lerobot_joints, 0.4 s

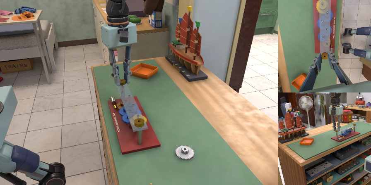R joints 17 19 22 103 -9 60 -97, 493 4 113, 0 -1 -100, -96 -27 0, 24. Torso joints 287. Base. Camera 378 -682 465, 21 83 -51, 97 -26 -2
{"j1.pos": 17.5, "j2.pos": 19.4, "j3.pos": 22.3, "j4.pos": 102.6, "j5.pos": -8.9, "j6.pos": 59.8, "j7.pos": -97.2, "grip.pos": 17, "t1.pos": 287.0, "forward.pos": 0.0, "left.pos": 0.0, "turn_left.pos": 0.0}

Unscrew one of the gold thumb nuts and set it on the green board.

{"j1.pos": 24.7, "j2.pos": 20.2, "j3.pos": 31.3, "j4.pos": 102.7, "j5.pos": -12.2, "j6.pos": 60.4, "j7.pos": -143.4, "grip.pos": 11, "t1.pos": 287.1, "forward.pos": -0.2, "left.pos": 0.1, "turn_left.pos": 0.0}
